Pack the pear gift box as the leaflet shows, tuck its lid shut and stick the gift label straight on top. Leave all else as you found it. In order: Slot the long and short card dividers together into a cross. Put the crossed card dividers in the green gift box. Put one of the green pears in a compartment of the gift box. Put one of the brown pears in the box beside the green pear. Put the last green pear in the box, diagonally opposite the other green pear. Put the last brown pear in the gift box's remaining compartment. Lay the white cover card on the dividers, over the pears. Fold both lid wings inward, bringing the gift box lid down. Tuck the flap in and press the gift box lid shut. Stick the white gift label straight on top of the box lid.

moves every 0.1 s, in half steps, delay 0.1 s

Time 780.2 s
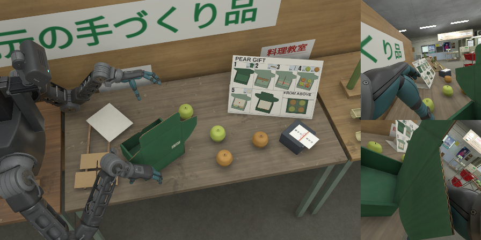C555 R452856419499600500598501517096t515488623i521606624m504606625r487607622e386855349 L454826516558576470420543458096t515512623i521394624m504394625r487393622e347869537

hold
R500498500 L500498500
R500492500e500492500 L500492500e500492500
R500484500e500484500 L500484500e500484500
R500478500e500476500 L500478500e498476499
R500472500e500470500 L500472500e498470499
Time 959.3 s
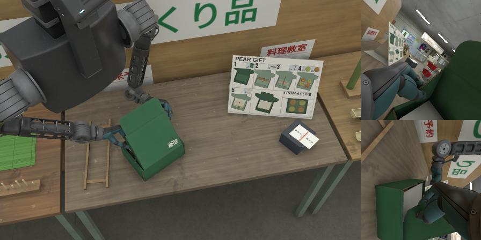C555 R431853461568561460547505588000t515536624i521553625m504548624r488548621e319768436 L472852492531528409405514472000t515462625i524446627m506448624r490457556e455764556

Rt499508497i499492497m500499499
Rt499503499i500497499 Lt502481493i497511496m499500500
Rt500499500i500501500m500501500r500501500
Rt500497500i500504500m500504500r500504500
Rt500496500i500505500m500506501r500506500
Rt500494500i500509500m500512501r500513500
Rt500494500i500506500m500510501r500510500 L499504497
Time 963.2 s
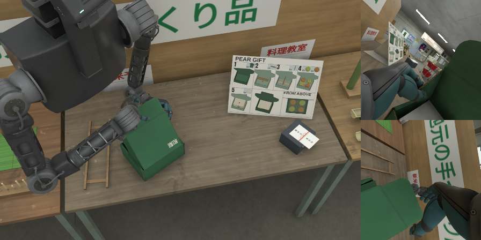C555 R451805470547578540436499577074t515502625i521591625m504592625r488592622e372787391 L472852492531528409405514472000t515462625i524446627m506449624r490457556e455764556

hold
R498500499
R498504499 Lt499481493m500501499
R501524496502504501500
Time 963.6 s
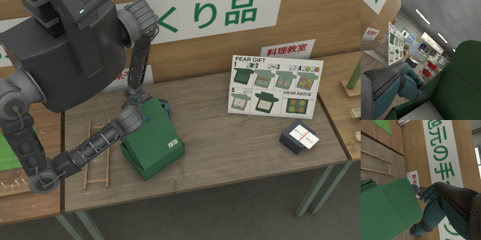C555 R451805470546579541435498576074t515502625i521591625m504592625r488592622e373786391 L472852492531528409405514472000t515462625i524446627m506449624r490457556e455764556

R502546494505506504500
R496556499
R493550506502502501500
R486544514498502499500
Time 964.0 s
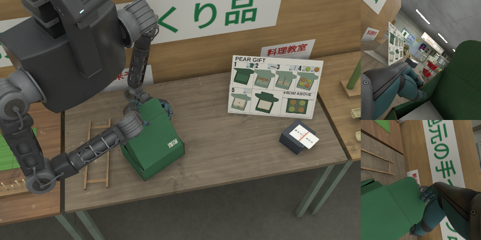C555 R451814470546579542437495578073t515502625i520591625m504592625r488592622e369787391 L472852492531528409405514472000t515462625i524446627m506449624r490457556e455764556

R484544519495502496500i501501500
R484546518493500495500
R491548512491500494500e486504514
R497548503491500494500i502501500
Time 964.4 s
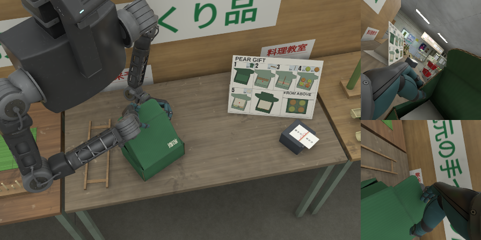C555 R448822473548579539438498578074t515502625i520591625m504592625r488592622e366787393 L472852492530528409405514472000t514462625i524446627m506449624r490457556e455764556

R501548498491500494500i503501500
R506548490491500494500
R510544485493500495500t500504500i502494500m500494500r500495500
R511534483t500501500i501498500m500499500
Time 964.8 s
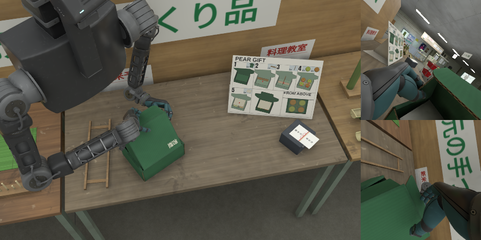C555 R449830472550579536438504579074t515502625i521592625m504592625r488592622e365787394 L472852492530528409405514473000t514462625i524446627m506449623r490457556e455764556

R510524485t500504500i500495501m500499500r500495500
R507514488t500505500i500495501m500500499r500497500 Lt502481493m500501500
R505510493500500500500m500499500
R503506497502500501500
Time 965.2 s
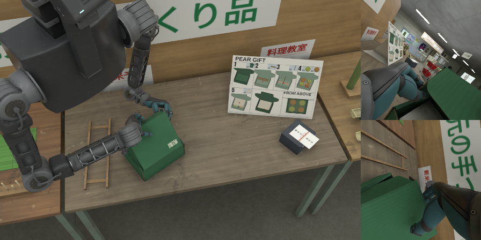C555 R450836470551579535438505578067t515507625i520590625m504589625r488585622e366787393 L472852492530528409405514473000t514462625i524446627m506448624r490457556e456764556

R500504500501500503500i501496500
R499504502501500503500t500501500
R499504502t500504500i501494500m500497500r500497500
R497504501502500501500t500505500i501494500m500496500r500496500
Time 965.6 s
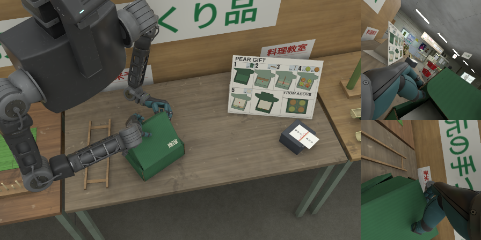C555 R450836470549579537438502578063t515509625i520587625m504588625r488585622e367787393 L472852492530528409405514473000t514462625i524446627m506448624r490457556e456764556

R497502501502500501500i501494500m500496500r500496500 Lt501486495i499508497
Rt500505500i501494500m500496500r500496500 Lt500495499i500503499m500501500
Lt500501500i500499500m500499500
Rt501506499i500494500r500498500 Lt500503500i500495501m500496500
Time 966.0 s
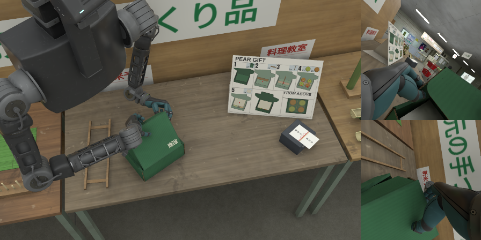C555 R450836471549579538438501578057t515511625i520585625m504583625r488580622e366787393 L472852492530528409405514473001t514463625i525446627m506449624r490457556e456764556

Lt500504499i499493501m500494500
Lt500507499i500488500m500491501r500502504
Lt500505499i500489498r500501505
Rt501507500i501492500m500497500r500498500 Lt501502500i500493497r500501505
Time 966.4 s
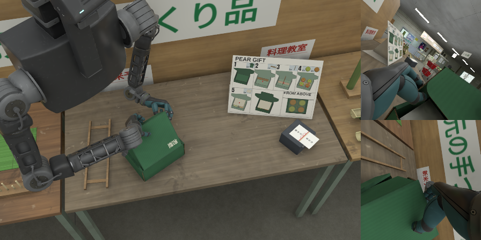C555 R450836471549579538438501578056t515512624i520585625m504582625r488579622e366787394 L472852492529529409404514474015t514469625i524438628m506441624r490458558e456764557

Lt501499500i500500498r500501506
Li500503500m501499500
Lr500501504
Rt501506500i500493500
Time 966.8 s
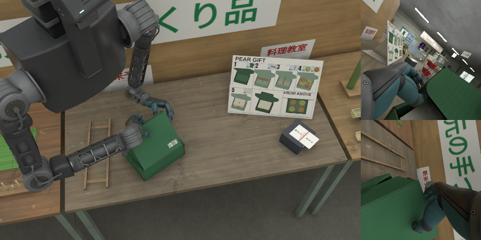C555 R450836471549579538438501578054t515513624i521584625m504580625r488577622e366787394 L472852492529529409404514474017t515469625i524436625m506438625r490459564e456764557

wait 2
Rt502505500i500494500 L497498501t500501500i500499500m500499501
L486492518e504494506
Rm500501500 L474486537m500499500
L466484547
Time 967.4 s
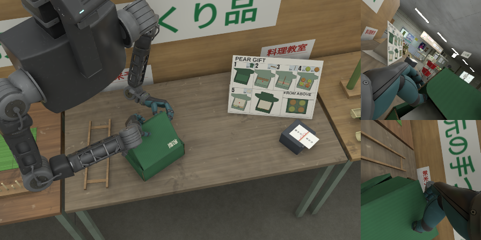C555 R450836471549579538438501579054t515513625i521584626m504579625r488577622e366787393 L470851494529529409404514474018t515470624i524437626m507437626r490460566e456763558

L466482547
Rt502506499m500500499 L479482552
R500502500t502507499i500493499m500499499r500499500 L496484559
L512486563
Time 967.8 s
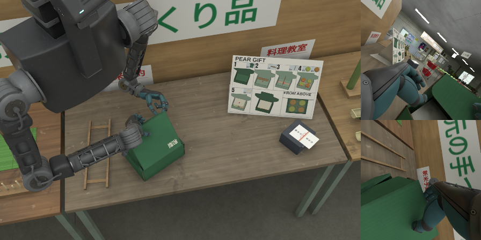C555 R450836471549579538438501578054t515513624i521584626m504580625r488577622e366787394 L465847505529529409404514474019t515470625i524436626m507437625r490460566e455758562

Rm500499500 L517488560
L514492542
Rt502506500
Rt502504500i500495500m500501500
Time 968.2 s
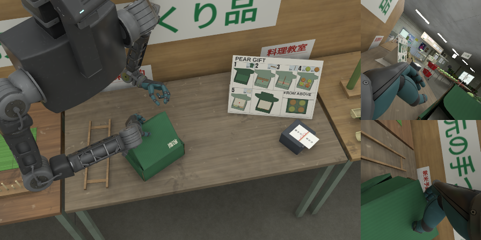C555 R450836471549579538438501578053t515513624i521583625m504579625r488576622e366787393 L468845515529529409404514474019t515470625i524436626m507437625r490460566e457756564

Rt502503500
Rt501502500i500496500
hold
R497504501498500499500t502507500i500494500m500499500
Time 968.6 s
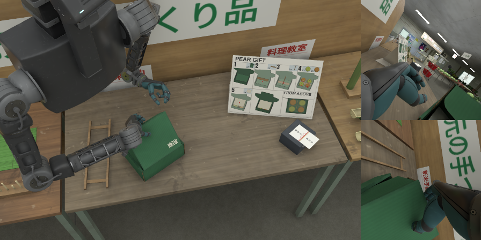C555 R450836471549579538438501578055t515512624i520583625m504580625r488576622e366787394 L467845515529529409404514474019t515470625i524436626m507437625r490460566e457756564

R497506503495500496500t502508500
R496510505491500494500i500493500r500499500
R496512505490500494500
R495512507490500492500
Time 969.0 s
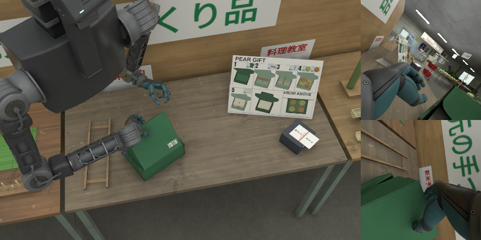C555 R449838472552579534438507578052t515514624i520583625m504579625r488575622e366787394 L467845515529529409404514474019t515470625i524436626m507437625r490460566e457756564

R493514506490500492500
R496512505490500492500
R496512505490500494500
R496512505490500494500
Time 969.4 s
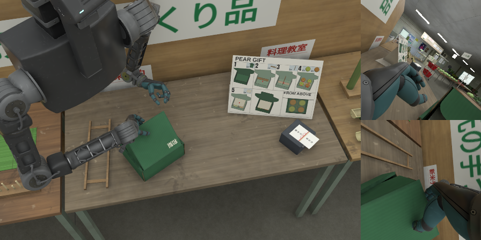C555 R448840473556578528439516577051t515515624i520582625m504579625r488575622e364787395 L467845515529529409404514474019t515470625i524436626m507437625r490460566e457756564

R495512507490500492500
R496512505490500492500
R496512505490500492500
R496512505490500492500t503506499i500493499m500498500r500499500
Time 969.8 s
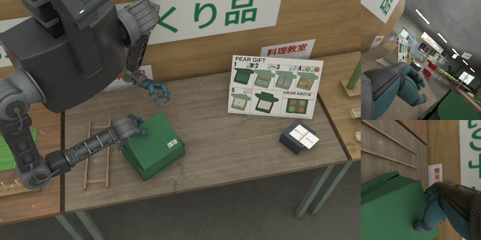C555 R447842474560576523440525576050t515515624i520582625m504579625r488575622e363788396 L467845515529529409404514474019t515470625i524436626m507437625r490460566e457756564

R496512505492500493500
R496514505491500494500
R496514505490500494500
R496512505491500494500
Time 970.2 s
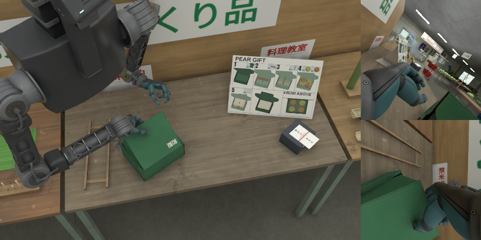C555 R447845475564575518441532574048t515515624i520580625m504577625r488574622e362788397 L467845515529529409404514474019t515470625i524436626m507437625r490460566e457756564

R494512504492500493500
R496512505492500493500
R496512505493500495500
R496512505493500495500t502504500i500497500
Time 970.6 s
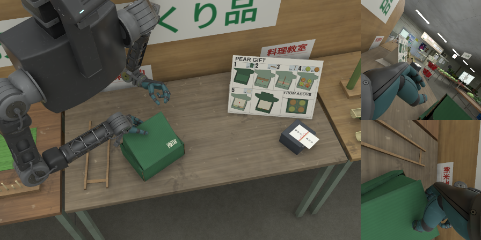C555 R446847476567572514443539572048t515515624i520580625m504577625r488574622e361788399 L467845515529529409404514474019t515470625i524436626m507437625r490460566e457756564

R494514504493500495500t500501500i500499500e490500515
R494514504493502495500t499500500i500501500
R496512505493502495500t500501500i500499500
R499512504493500495500t501500500i501500500m500501500r500501500
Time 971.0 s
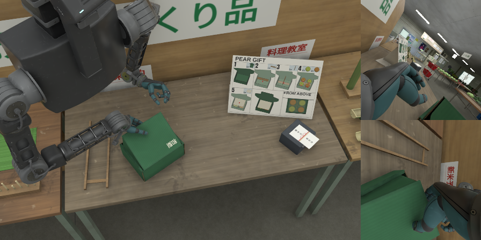C555 R445849476570571511445544571051t514514624i520582625m504577625r488574622e359788401 L467845515529529409404514474019t515470625i524436626m507437625r490460566e457756564

R499512504495500496500t501499500i500501500m500503500r500503500
R497512503497500497500t501499500
R497512503497500497500t501499500
R497512503495500496500i501499500
